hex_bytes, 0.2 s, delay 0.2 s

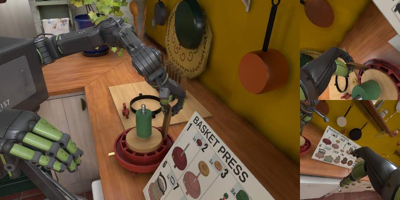R -177 279 267, 33 94 1, 94 -33 2, 96, tips 15 -12 123, 21 106 124, 4 106 125, -13 107 122, -28 104 102. L 60 420 631, -16 96 21, -94 -8 -34, 7, tips 15 -37 124, 24 -58 125, 6 -59 125, -10 -43 56, -22 -42 51. Base. Camera 1502, 0 51 86, 100 1 0

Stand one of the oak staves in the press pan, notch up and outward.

80080080080080080000080080080080080080080080080080080080080080080080E84181387E8077E1FFF800800800800800800800800800800800800800800800800800800
